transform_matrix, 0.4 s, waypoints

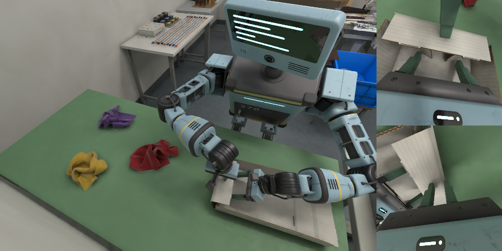R 512 -82 81, -15 0 -99, 6 -100 -1, 24. L 505 -25 31, 5 -78 -62, -100 -7 0, 84. Base. Camera 855 -37 751, -61 -31 -73, -40 91 -5
right matrix: 0.986 0.060 -0.154 0.512 0.061 -0.998 0.002 -0.082 -0.154 -0.011 -0.988 0.081; gripper: 0.024
left matrix: 0.047 -0.997 0.053 0.505 -0.622 -0.071 -0.779 -0.025 0.781 0.004 -0.624 0.031; gripper: 0.084
base: 0.000 0.000 0.000

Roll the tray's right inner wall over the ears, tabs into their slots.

right matrix: 0.985 0.062 -0.159 0.510 0.062 -0.998 -0.009 -0.082 -0.159 -0.001 -0.987 0.077; gripper: 0.027
left matrix: 0.054 -0.997 0.052 0.509 -0.633 -0.075 -0.771 -0.053 0.772 0.008 -0.635 0.023
